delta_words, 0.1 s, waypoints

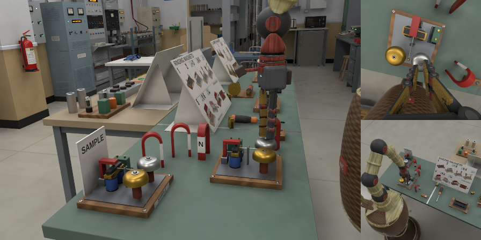R 225 297 795, 0 100 0, -1 0 100, 14. Base. Camera 400, -1 31 95, 100 5 0

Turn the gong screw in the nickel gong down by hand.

R left 2 up 2 away 4 ccw 29 B500500500
